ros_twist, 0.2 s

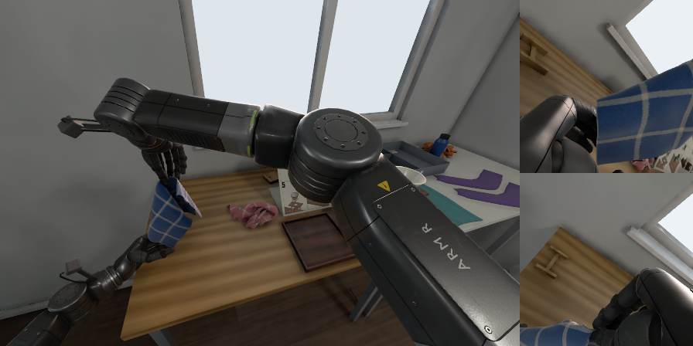R 557 164 1070, 0 -1 -100, 100 6 0, 0, tips 14 40 124, 21 51 126, 5 50 125, -12 47 122, -28 49 110. L 520 193 862, 15 -99 -4, -99 -15 1, 34, tips 15 -23 124, 21 -71 126, 4 -72 125, -12 -72 122, -27 -74 109. Base. Camera 125 -10 1353, 82 -13 -55, -14 -99 1

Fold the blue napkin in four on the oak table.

right_twist: {linear: {x: 0.000, y: 0.000, z: 0.000}, angular: {x: 0.00, y: 0.00, z: 0.00}}
right_gripper: {position: 0.000}
right_thumb: {thumb_x: 0.000, thumb_y: 0.000, thumb_z: 0.000}
right_index: {index_x: 0.000, index_y: 0.000, index_z: 0.000}
right_middle: {middle_x: 0.000, middle_y: 0.000, middle_z: 0.000}
right_ring: {ring_x: 0.000, ring_y: 0.000, ring_z: 0.000}
right_little: {little_x: 0.000, little_y: 0.000, little_z: 0.000}
left_twist: {linear: {x: -0.001, y: 0.000, z: 0.010}, angular: {x: 0.00, y: 0.00, z: 0.00}}
left_gripper: {position: 0.025}
left_thumb: {thumb_x: 0.000, thumb_y: -0.022, thumb_z: 0.000}
left_index: {index_x: 0.000, index_y: 0.031, index_z: 0.001}
left_middle: {middle_x: 0.000, middle_y: 0.023, middle_z: 0.001}
left_ring: {ring_x: 0.000, ring_y: 0.025, ring_z: 0.000}
left_little: {little_x: 0.000, little_y: 0.024, little_z: 0.000}
cmd_vel: {linear: {x: 0.000, y: 0.000}, angular: {z: 0.00}}
